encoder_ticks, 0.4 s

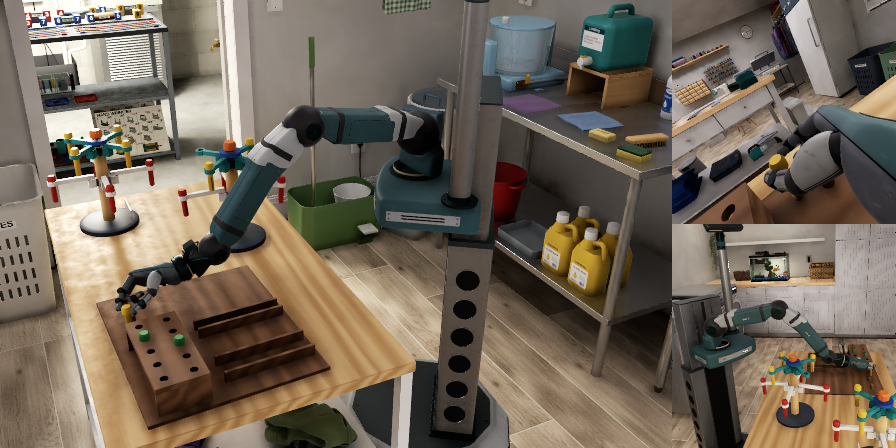R joints -41 70 72 -35 76, 643 551 84, 16 91 -38, 98 -18 0, 11, tips 15 28 125, 15 66 125, 7 44 74. Torso joints 668. Base. Camera -40 1785 978, 15 -88 -46, -98 -17 0
1584,2850,2868,1653,2916,11,15,28,125,15,66,125,7,44,74,668,0,0,2048

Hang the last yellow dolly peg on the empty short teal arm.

1584,2850,2868,1653,2916,0,15,35,123,16,59,124,7,44,72,668,0,0,2048
